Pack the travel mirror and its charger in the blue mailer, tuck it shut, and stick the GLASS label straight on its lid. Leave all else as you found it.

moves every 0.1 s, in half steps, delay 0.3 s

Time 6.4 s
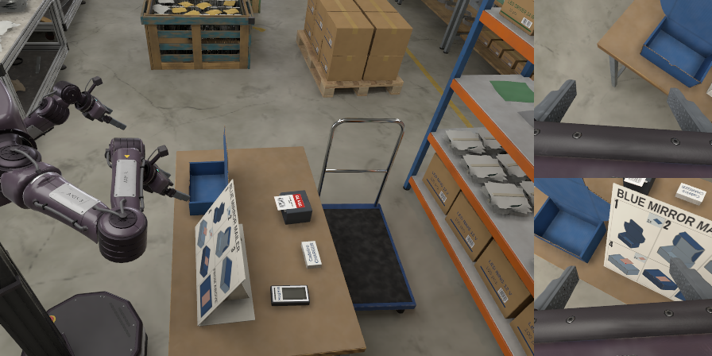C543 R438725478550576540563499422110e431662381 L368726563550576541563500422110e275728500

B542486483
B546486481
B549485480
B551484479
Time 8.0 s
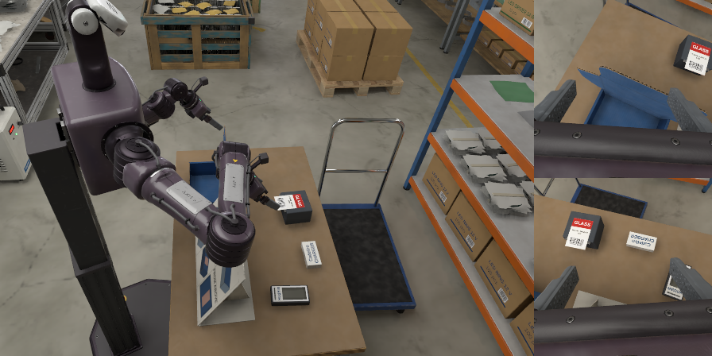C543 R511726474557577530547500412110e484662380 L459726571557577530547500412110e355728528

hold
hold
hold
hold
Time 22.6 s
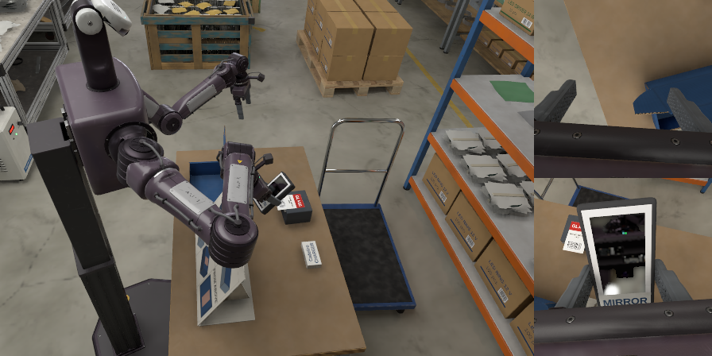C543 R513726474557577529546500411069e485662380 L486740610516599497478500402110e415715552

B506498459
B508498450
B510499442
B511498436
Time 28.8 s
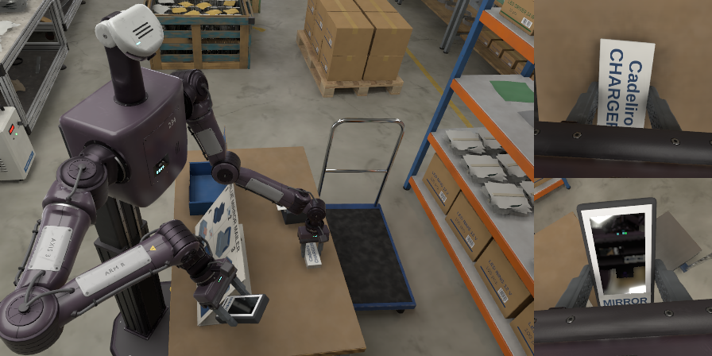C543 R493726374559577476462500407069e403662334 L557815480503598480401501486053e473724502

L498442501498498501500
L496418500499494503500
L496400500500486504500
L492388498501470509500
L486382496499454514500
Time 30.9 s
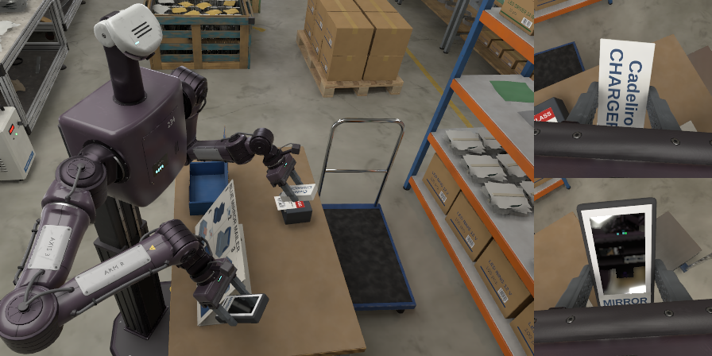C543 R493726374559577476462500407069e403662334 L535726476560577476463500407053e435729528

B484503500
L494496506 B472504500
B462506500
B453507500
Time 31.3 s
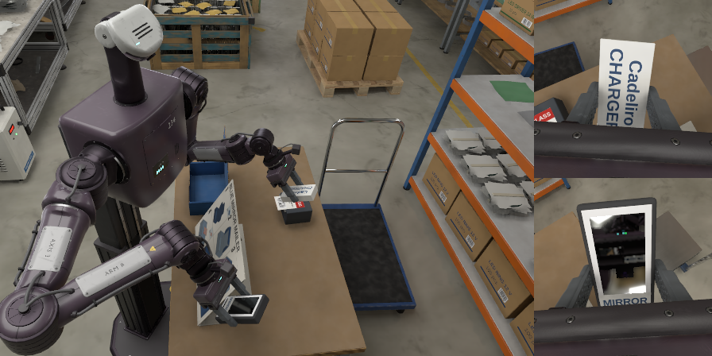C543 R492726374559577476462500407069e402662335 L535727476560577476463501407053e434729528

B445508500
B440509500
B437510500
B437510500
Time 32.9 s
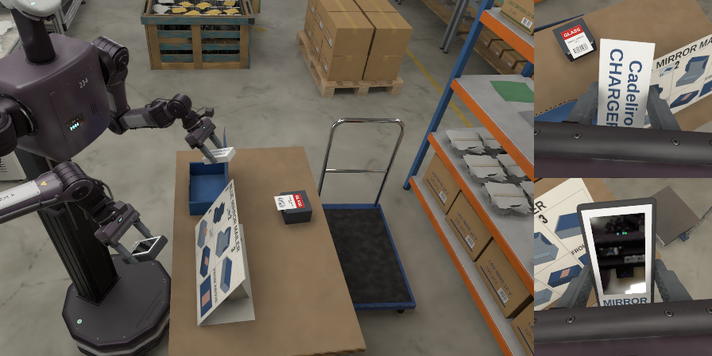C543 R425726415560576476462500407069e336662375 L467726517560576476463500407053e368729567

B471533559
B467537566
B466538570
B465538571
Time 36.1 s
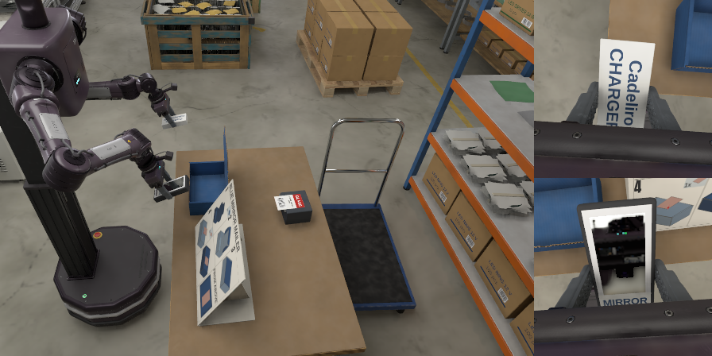C543 R421769513539592505512500401069e378675440 L407769618540592505512500401053e297726605

L497498502500500500500
hold
hold
hold
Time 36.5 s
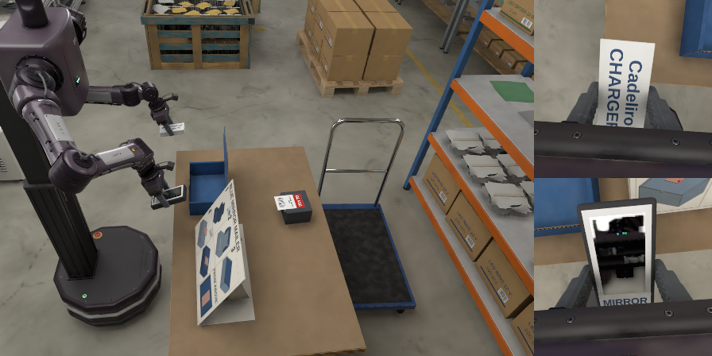C543 R418778513534594504512500401069e379678442 L405778617534594504512500401053e297725603

hold
R498496501
hold
R498496501
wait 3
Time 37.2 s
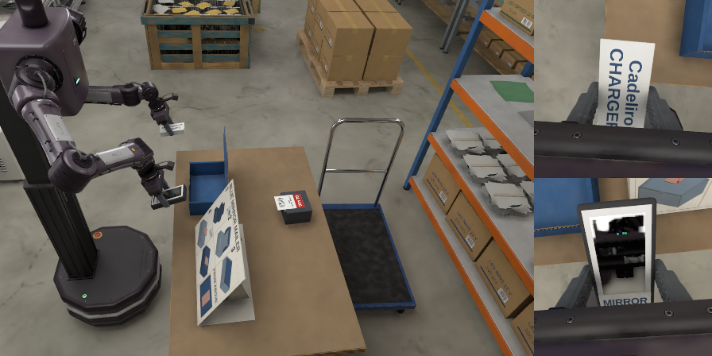C543 R418777513534594504512500401069e379678442 L405777617534594504512500401053e297725603

Le498502517
Le497502530
Le497502530
L506500494e509504532
L525502476499500503500e533510536
L545506457499500505500e561518536
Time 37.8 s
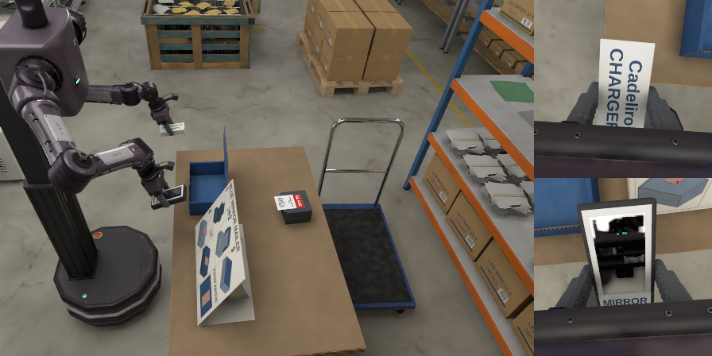C543 R418777513534594504512500401069e379678441 L405777617534594505512500401053e296726607

L561506446499500505500
L568506439499500505500
L569506436499500505500
L568506434499500505500
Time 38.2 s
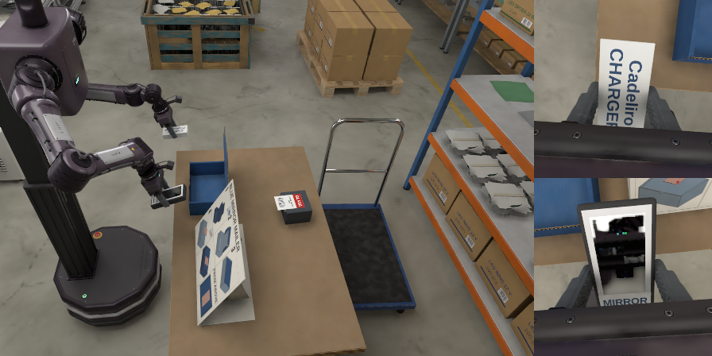C543 R418777513534594504512500401069e379678442 L410778612532595504513500401053e303728615

L568506434499500505500
L568506434499500505500
L569504436498500504500
L567508437498500504500
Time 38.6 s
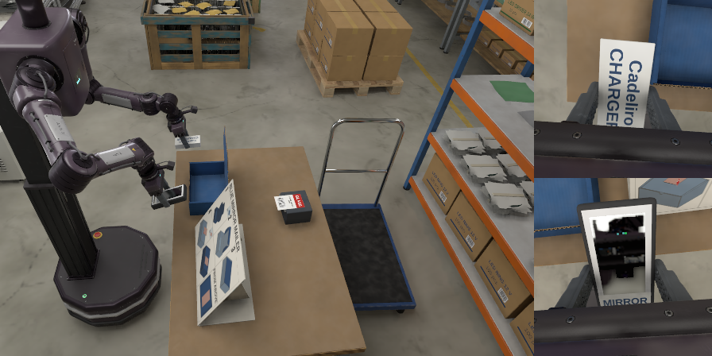C543 R418777513534594504512500401069e379678441 L428781596527596504513501401053e328730615

L565518441499500505500
L550536452499500505500
L529562471e547478477
L510580489e531486498
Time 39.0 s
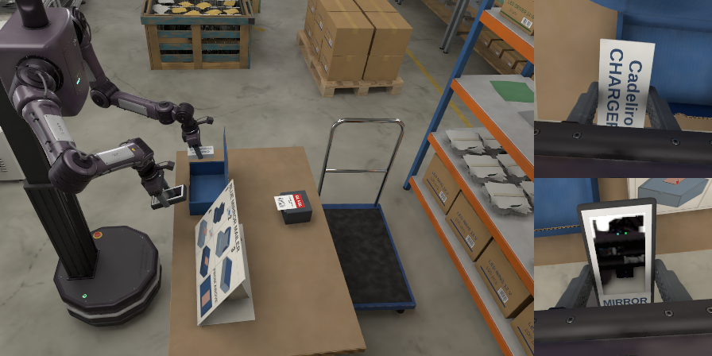C543 R418777513534594504512500401069e379678441 L444783582522597503513500401053e348726606

L498586501e529486502
L495580503e528484497
L495566503e530484496
L497550502e529484494
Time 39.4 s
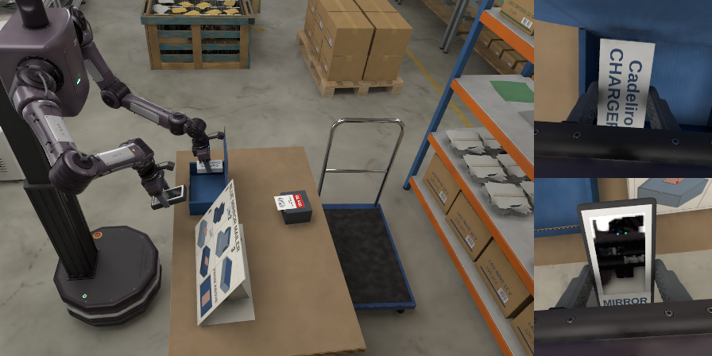C543 R418777512534594504512500401069e379678441 L450796576520598504513501401053e355723603

L497538502
L497524502499500498515
L495510503499500498511
L495500503
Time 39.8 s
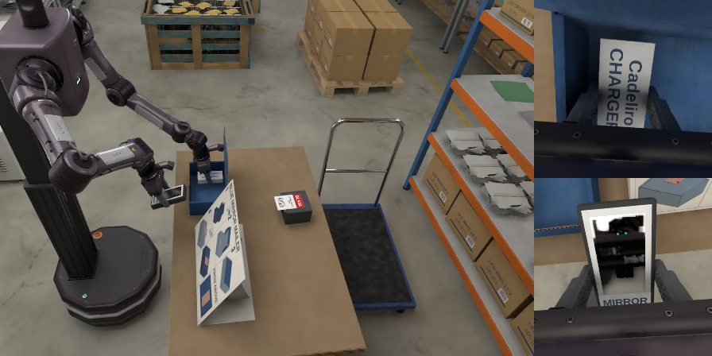C543 R418777513534594504512500401069e379678441 L450811576520598503513500401053e360720602

hold
hold
hold
L497492502
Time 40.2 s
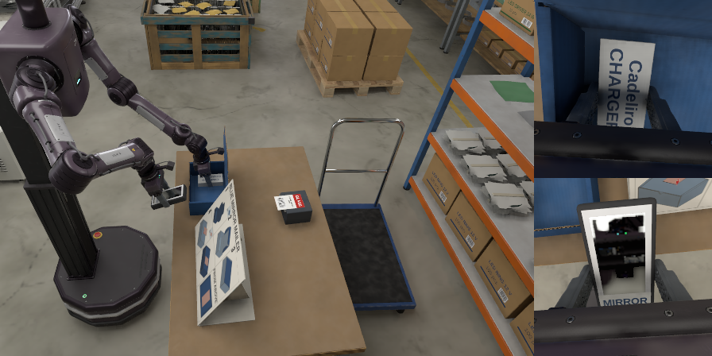C543 R418777513534594504512500401069e379678441 L450814576521598503513500401057e362719602

L496480500
L494470501
L494466501
L492474507
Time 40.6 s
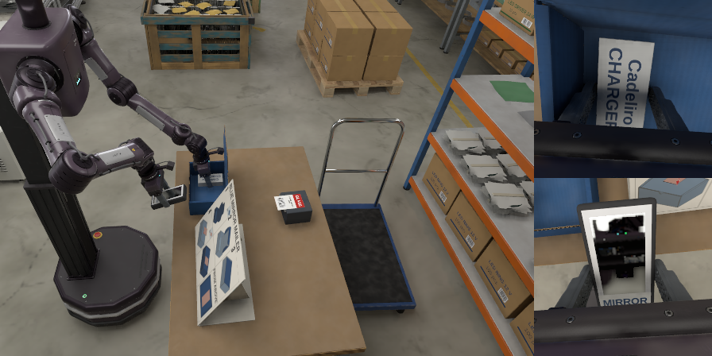C543 R418777513534594504512500401069e379678441 L450814576521598503513500401064e362719602

L490486518
L485496525
L485500530
L483500531
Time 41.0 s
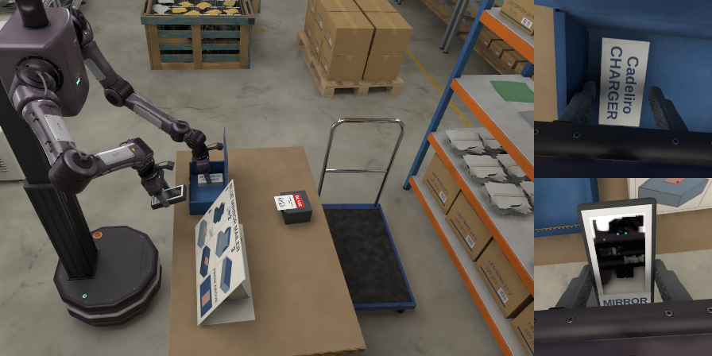C543 R418777513534594504512500401069e379678441 L449808576521598503513500401064e357722604

L483498531
L485498530
L486498527
L487490522
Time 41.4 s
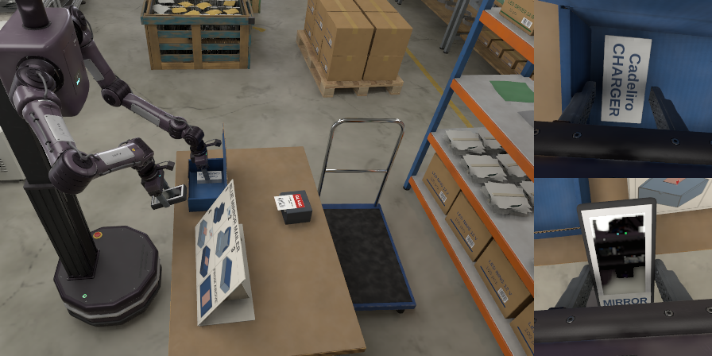C543 R418777513534594504512500401069e379678441 L446808582521598503513500401064e353724608

L493468509
L498446497
L500428493
L498424497501502502503
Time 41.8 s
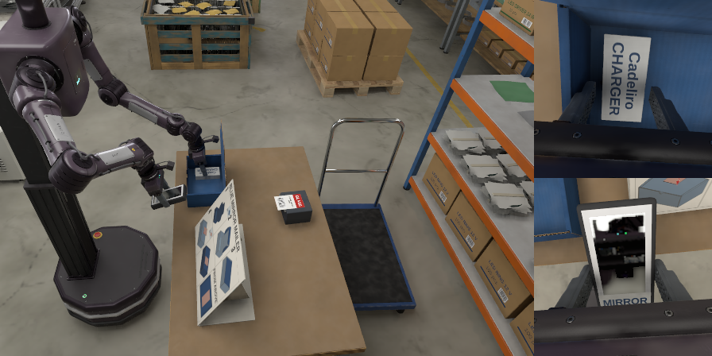C543 R418777513534594504512500401069e379678441 L444806587521598503513500401064e348727611

L497426506503510501500
L495436519503518498495
L493448532505526497500
L491458540505530497488
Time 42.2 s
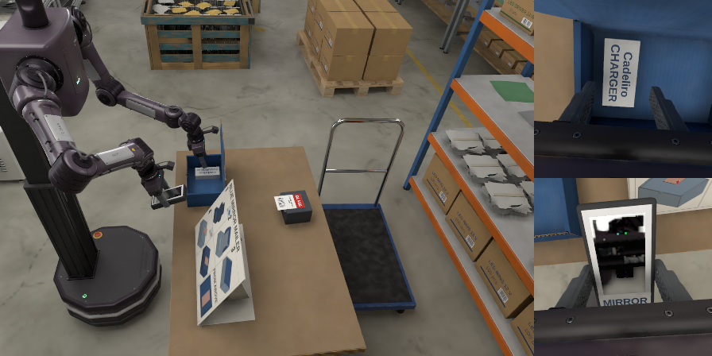C543 R418777513534594504512500401069e379678441 L444793586521598503513500401064e346727611

L489462541507532496500
L491464540507532496489
L491466540505532497500
L492466537505530497500
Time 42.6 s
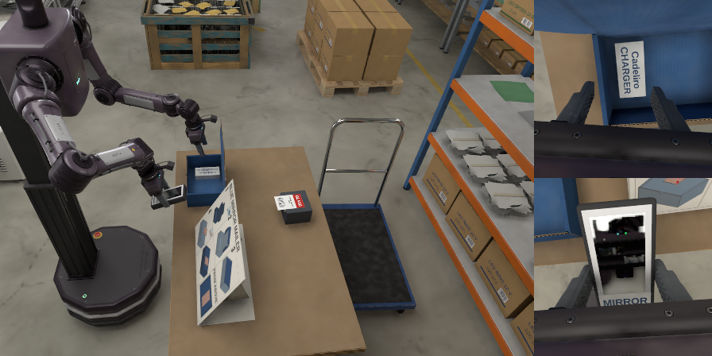C543 R418777513534594504512500401069e379678441 L443780593524597502491504400056e341728615

L493470535505526497500
L493478527505520497500
L494490513
L498496504500502500503
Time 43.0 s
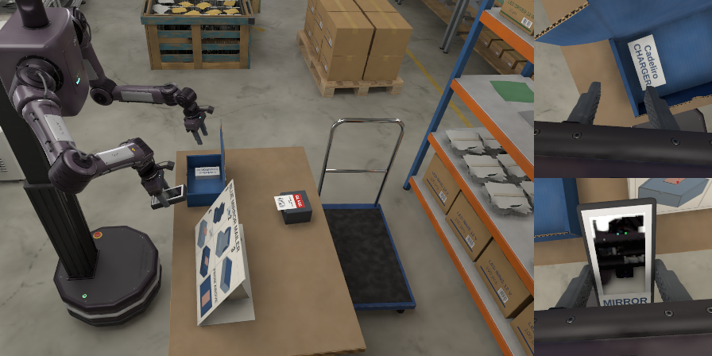C543 R418777513534594504512500401069e379678441 L441773600526596501470509405052e338729615

L498498501
hold
hold
L497500502500500500503
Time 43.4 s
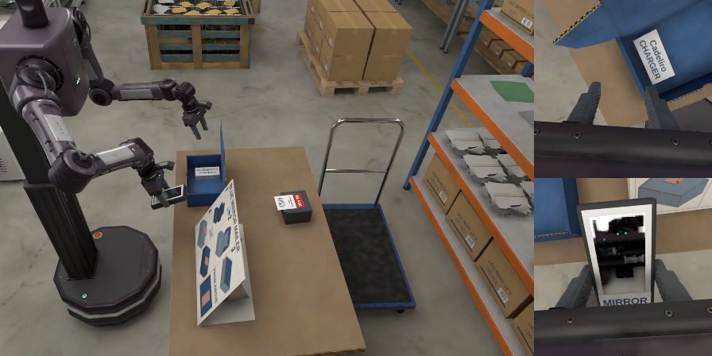C543 R418777513534594504512500401069e379678441 L441770604528596500462511408052e337729614

L497500502500500500495
hold
hold
Re497506499 L498498501500500500505
Re485520497
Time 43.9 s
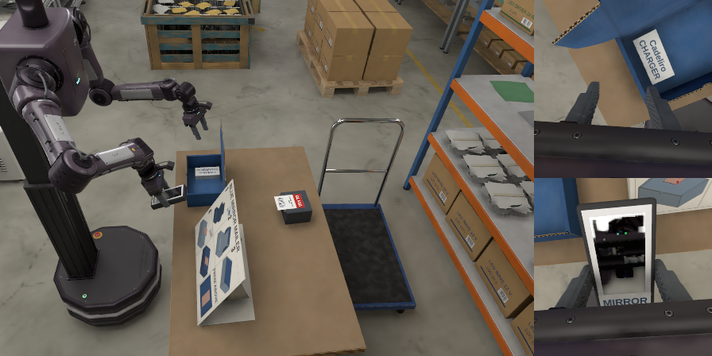C543 R418777513534594504512500401069e379678441 L440770604527596500462511408055e337729614

R497498502e474530495
Re469534495
Re467536496
Re467536499
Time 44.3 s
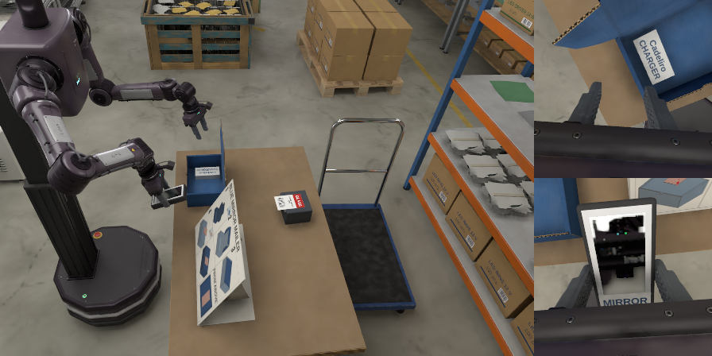C543 R418777513534594504512500401069e378679441 L441770604527596500462511408050e337729614

Re468536500
Re467536503
Re465536504
Re463538508
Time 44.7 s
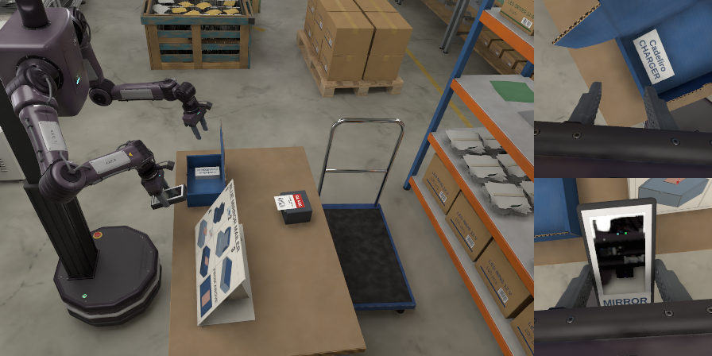C543 R418777513534594504512500401069e370687440 L441770604527596500462511408050e337729614

Re462540511
Re460540514
Re457542518
Re455544522
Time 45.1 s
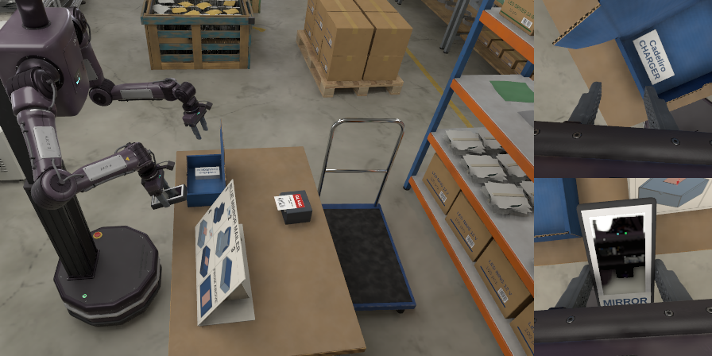C543 R418777513534594504512500401069e362695440 L441770604527596500462511408050e337729614

Re452546526
Re449546532
Re448546538
R498498504e447544543
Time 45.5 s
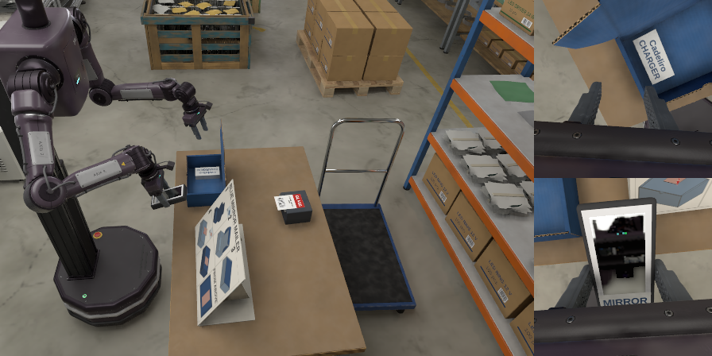C543 R418777513534594504512500401069e352703444 L441770604527596500462511408050e337729614

Re447540548
Re449538551
Re450534553
Re453528553
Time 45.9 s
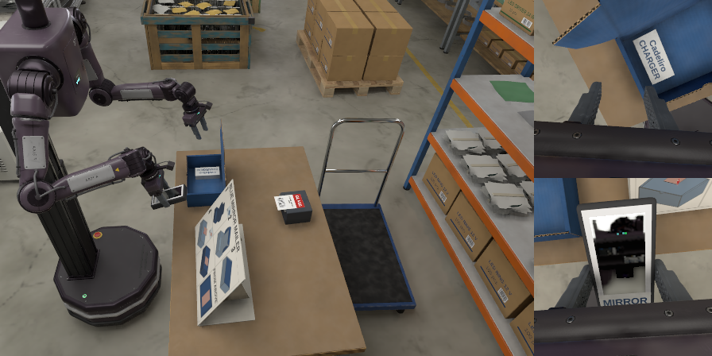C543 R418777513534594504512500401069e340713451 L441770604527596500462511408050e337729614

Re470518539
hold
hold
hold
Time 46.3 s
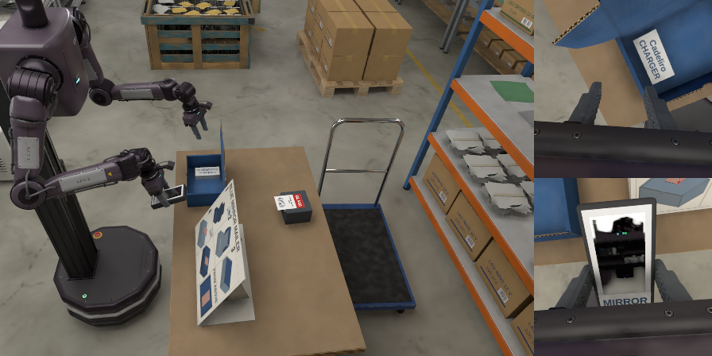C543 R418777513534594504512500401069e328720463 L441770604527596500462511408050e337729614

R506500515497486502500 L504492511502514496496
R514502531495470503500 L511482523504532495492
R524504549492456507500 L521476532506548499500
R532506562489444509500 L529472534508560502490
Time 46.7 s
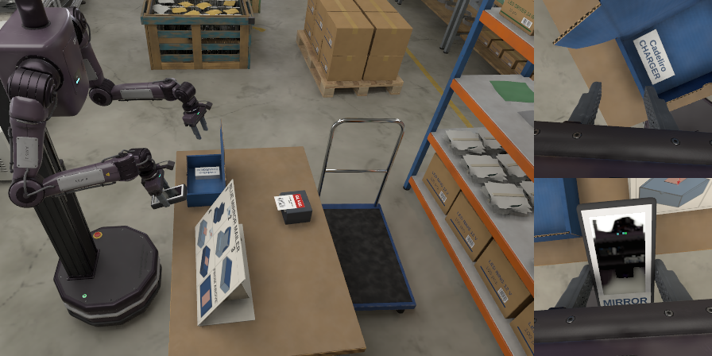C543 R418777513534594504513500401069e328722465 L441770604528596500461511409050e338729614

R538506568487438510500 L537472531504566507500
R537506566487438510500 L542476524503566512500
R534506566487438510500 L545478513501566518500
R534506566489438509500 L543478510500562519500
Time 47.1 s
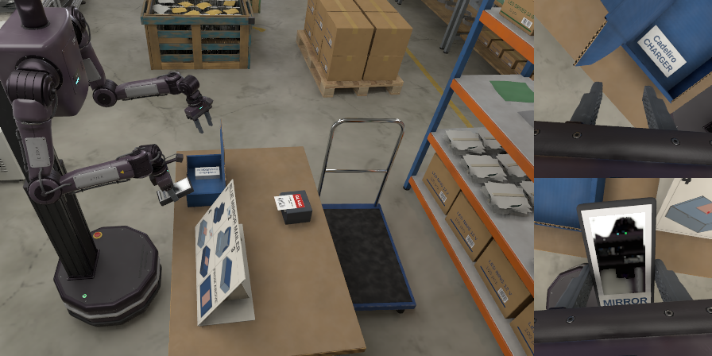C543 R423779522527596508543495410069e339726474 L445765610528596495433516427041e344728610

R536504565489438509500 L532478507500550516500
R535504563489438509500 L520484507502536511500
R533504564488438507500 L509490504501520506500
R532506562488438507500
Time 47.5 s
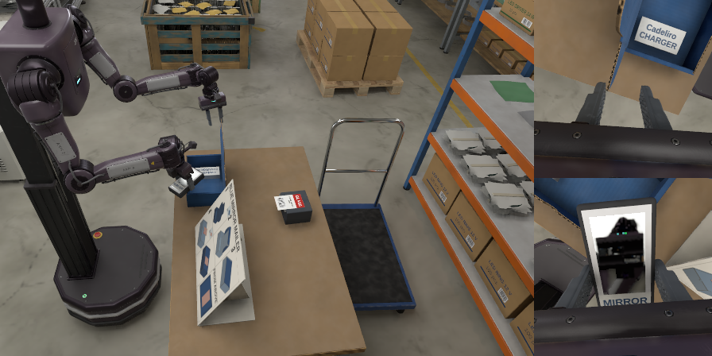C543 R432781537516598509581493441069e359726488 L456761614511598485405506469040e366717607

R533514560489440509500
R531528553491446508500
R519554533493464504500 L497498499
R507576512498484501500
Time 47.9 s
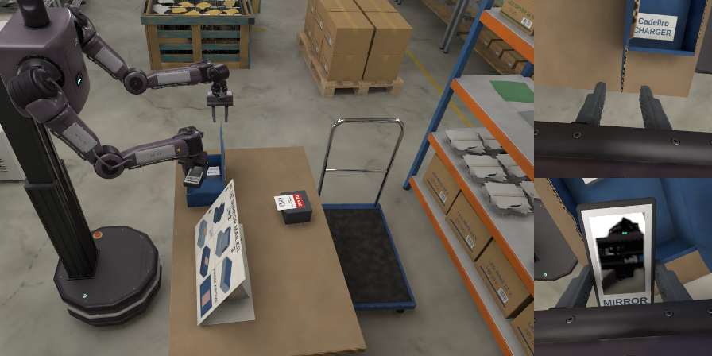C543 R441783553504600504600497492069e383715502 L459759614502599485401500486040e374711610

R500584500
R499580498
R496568498501502497500
R496552498
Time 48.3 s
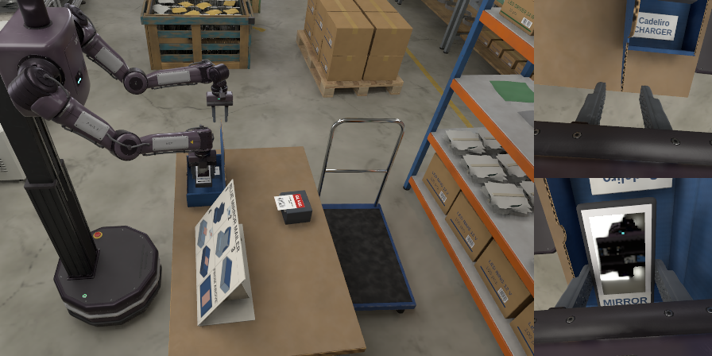C543 R445795560499600500599501515069e389709508 L459759615502599485401500486040e374711610

R496540498
R495530499502502499515
R495514499
R495502499499500498500
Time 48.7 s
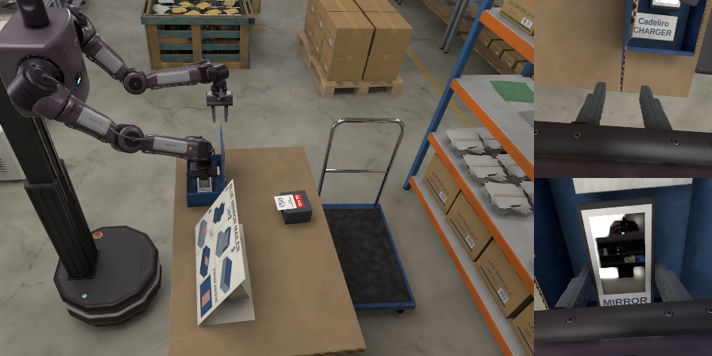C543 R446810560500600500599501515069e389707515 L459759614502599485401500486040e374711610

hold
hold
R494498497
R494490497
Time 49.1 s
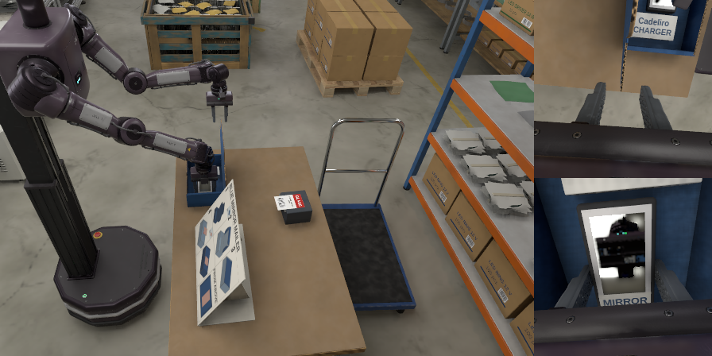C543 R446815560500600500599500515069e390705521 L459759615502599485401500486040e374711610

R494468497
R494444497
R494418494e497518444
R497400488503500501488e495516447
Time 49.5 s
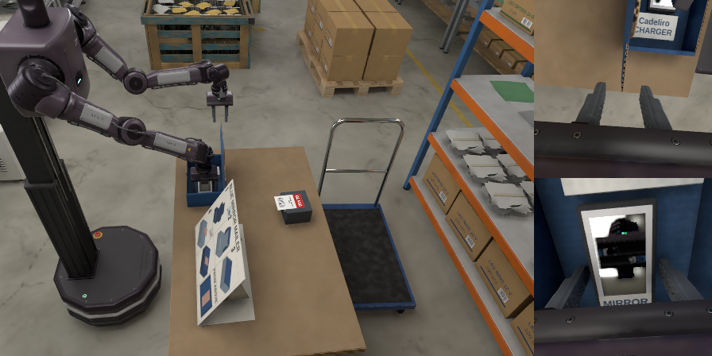C543 R446815560500600500599500515084e390705520 L459759615502599485401500485040e374711610

R505396465506502494500e491516438
R510400443509504488473e484516426
R514408425511504484500e479516422
R520412416511504484482
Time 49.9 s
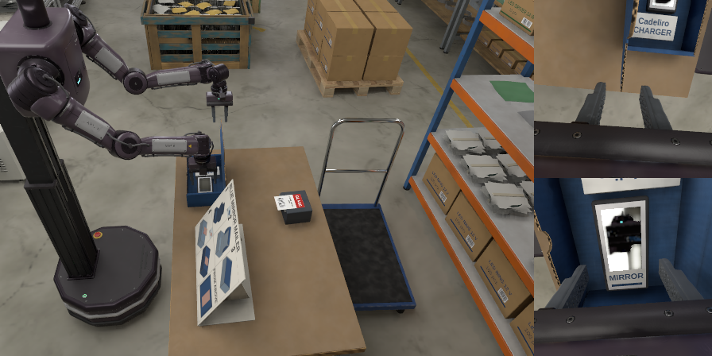C543 R446798559501600500599499515084e388710507 L459759614502599485401500486040e374711610

R531416419512504488500
R545418431510502494495e539446433
R558432457509498507500e585398447
R568446474506496518500e602378491
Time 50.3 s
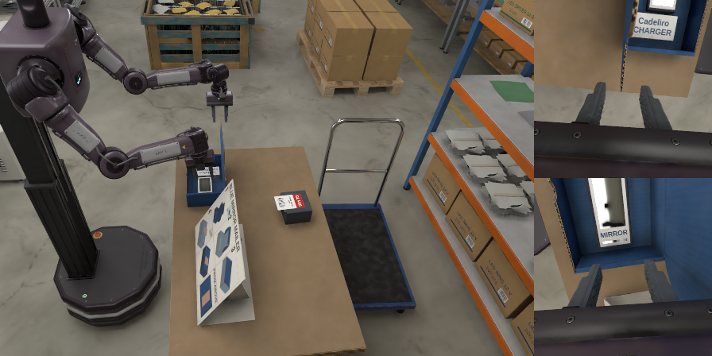C543 R449778544513599508598486512045e383715489 L459759614502599485401500486040e374711610

R568458485503494521500e590386535
R555470495502494520500e570406563
R538478501502496515500e551424574
R517484502500498507500
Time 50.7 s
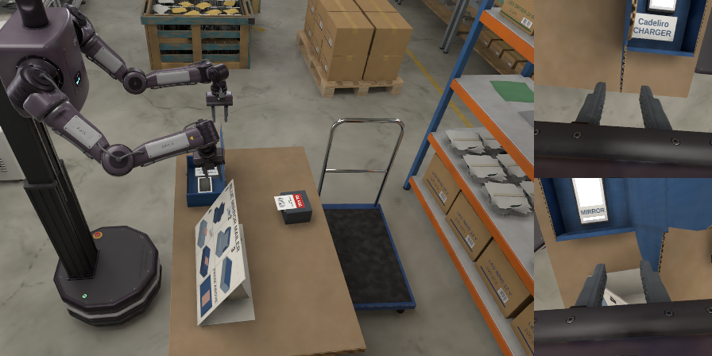C543 R461764533509599514599489512040e396697479 L459759614502599485401500485040e374711610

hold
hold
hold
hold
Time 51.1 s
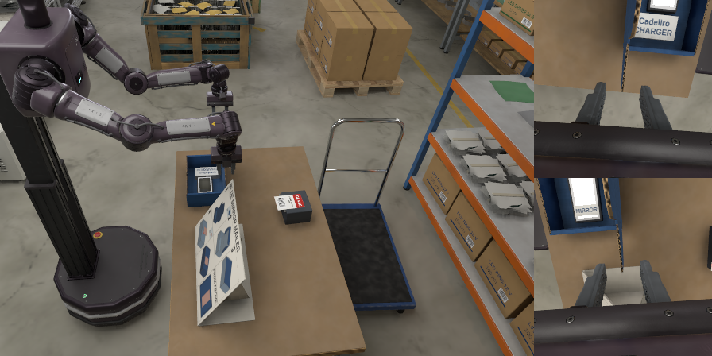C543 R472759533497599516599500515040e407682490 L459759615502599485401500486040e374711609

hold
R492500502
hold
R492498498
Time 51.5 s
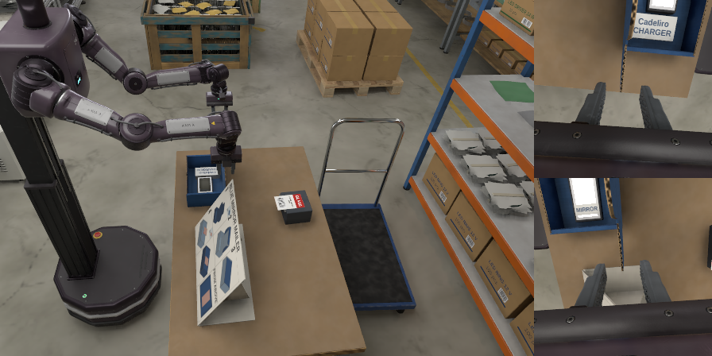C543 R471759533498599515599500515040e407682491 L459759614502599485401500486040e374711610

hold
hold
R494500501 L497500499
R495514503 L498514497
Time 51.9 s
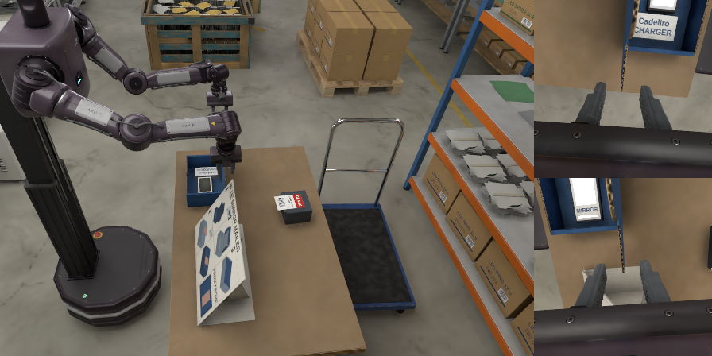C543 R471759533498599515599500515040e407682490 L459759614502599485401500485040e374711610

R496530505500502500500 L497530495
R495540508 L496542493
R495540508 L499542494
R494538506 L499538494
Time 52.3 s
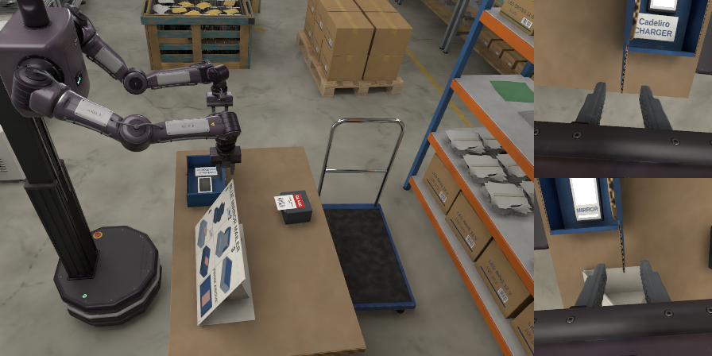C543 R471761533498599515599500515040e407683490 L459760614502599485401500485040e373711610

R493532504500500500460 L497532495499500498460
R494518501 L495520496
hold
hold
